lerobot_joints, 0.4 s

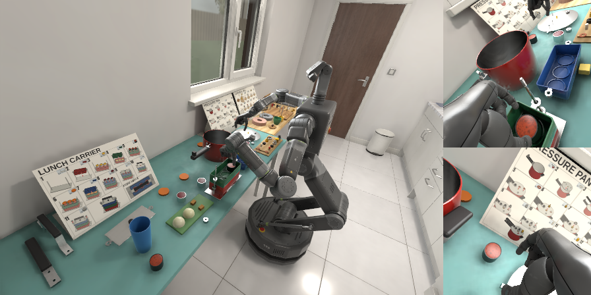R joints 91 28 -95 112 -132 75 -89, 482 -16 119, -1 14 -99, 100 3 0, 37, tips 15 11 125, 15 82 125, 6 44 74, -10 40 66, -21 40 59. L joints -13 51 44 117 91 -96 -24, 301 413 131, -11 -16 -98, -82 58 0, 32, tips 14 -14 124, 15 -78 126, 6 -44 64, -10 -42 57, -22 -42 51. Torso joints 258. Base. Camera -122 1246 764, 44 -74 -51, -83 -55 9
{"right_j1.pos": 90.8, "right_j2.pos": 28.2, "right_j3.pos": -94.7, "right_j4.pos": 111.8, "right_j5.pos": -131.8, "right_j6.pos": 75.1, "right_j7.pos": -88.6, "right_grip.pos": 39, "right_thumb_x.pos": 14.7, "right_thumb_y.pos": 11.0, "right_thumb_z.pos": 124.6, "right_index_x.pos": 15.0, "right_index_y.pos": 82.4, "right_index_z.pos": 125.4, "right_middle_x.pos": 6.4, "right_middle_y.pos": 43.8, "right_middle_z.pos": 74.0, "right_ring_x.pos": -10.1, "right_ring_y.pos": 40.1, "right_ring_z.pos": 65.9, "right_little_x.pos": -21.2, "right_little_y.pos": 39.6, "right_little_z.pos": 59.1, "left_j1.pos": -13.0, "left_j2.pos": 50.9, "left_j3.pos": 43.5, "left_j4.pos": 117.0, "left_j5.pos": 90.9, "left_j6.pos": -95.8, "left_j7.pos": -23.5, "left_grip.pos": 34, "left_thumb_x.pos": 14.2, "left_thumb_y.pos": -13.9, "left_thumb_z.pos": 124.1, "left_index_x.pos": 14.8, "left_index_y.pos": -78.1, "left_index_z.pos": 125.5, "left_middle_x.pos": 6.1, "left_middle_y.pos": -44.4, "left_middle_z.pos": 64.1, "left_ring_x.pos": -9.9, "left_ring_y.pos": -42.4, "left_ring_z.pos": 56.7, "left_little_x.pos": -22.0, "left_little_y.pos": -42.0, "left_little_z.pos": 51.4, "t1.pos": 258.4, "forward.pos": 0.0, "left.pos": 0.0, "turn_left.pos": 0.0}

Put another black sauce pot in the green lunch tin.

{"right_j1.pos": 85.4, "right_j2.pos": 21.3, "right_j3.pos": -95.6, "right_j4.pos": 98.0, "right_j5.pos": -136.0, "right_j6.pos": 65.7, "right_j7.pos": -90.3, "right_grip.pos": 39, "right_thumb_x.pos": 14.9, "right_thumb_y.pos": 10.4, "right_thumb_z.pos": 124.6, "right_index_x.pos": 15.1, "right_index_y.pos": 82.6, "right_index_z.pos": 125.5, "right_middle_x.pos": 6.4, "right_middle_y.pos": 43.3, "right_middle_z.pos": 73.5, "right_ring_x.pos": -10.2, "right_ring_y.pos": 40.3, "right_ring_z.pos": 65.6, "right_little_x.pos": -20.9, "right_little_y.pos": 39.6, "right_little_z.pos": 59.1, "left_j1.pos": -5.9, "left_j2.pos": 59.3, "left_j3.pos": 36.9, "left_j4.pos": 120.8, "left_j5.pos": 85.3, "left_j6.pos": -89.9, "left_j7.pos": -11.1, "left_grip.pos": 33, "left_thumb_x.pos": 15.1, "left_thumb_y.pos": -15.0, "left_thumb_z.pos": 124.2, "left_index_x.pos": 14.8, "left_index_y.pos": -78.7, "left_index_z.pos": 125.5, "left_middle_x.pos": 6.1, "left_middle_y.pos": -43.9, "left_middle_z.pos": 72.8, "left_ring_x.pos": -9.8, "left_ring_y.pos": -40.2, "left_ring_z.pos": 65.5, "left_little_x.pos": -20.9, "left_little_y.pos": -39.5, "left_little_z.pos": 57.4, "t1.pos": 258.4, "forward.pos": 0.0, "left.pos": 0.2, "turn_left.pos": 0.0}
